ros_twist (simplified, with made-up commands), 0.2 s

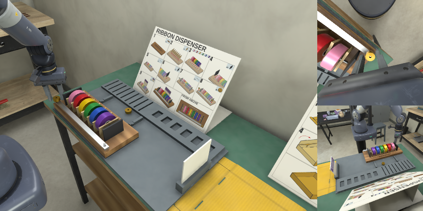R 373 290 67, 1 0 -100, -84 55 -1, 35. Base. Camera 121 -549 637, 55 56 -61, 72 -70 1

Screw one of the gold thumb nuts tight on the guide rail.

twist: {linear: {x: 0.000, y: 0.002, z: 0.011}, angular: {x: -0.01, y: 0.01, z: 2.00}}
gripper: {position: 0.035}
cmd_vel: {linear: {x: 0.000, y: 0.000}, angular: {z: 0.00}}
